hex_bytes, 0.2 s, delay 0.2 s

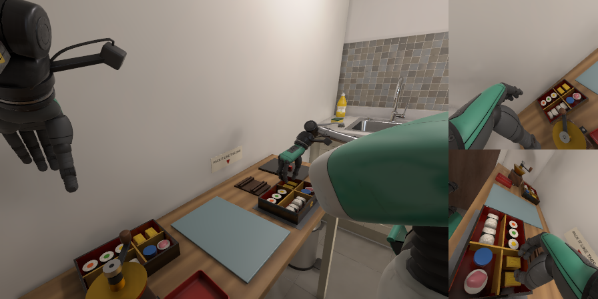R 248 419 775, -6 100 -5, -92 -7 -39, 28, tips 15 25 124, 24 68 126, 6 68 125, -9 40 66, -21 39 60. L -267 139 312, -1 100 1, 66 1 -75, 96, tips 15 12 123, 21 -106 124, 4 -106 125, -13 -107 122, -28 -104 102. Camera 488, -2 34 94, 100 5 0

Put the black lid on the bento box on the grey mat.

7857C87F78047D79CCB548008008008008008008008008008008008008008008008007FF800800800800000800800800800800800800800800800800800800800800
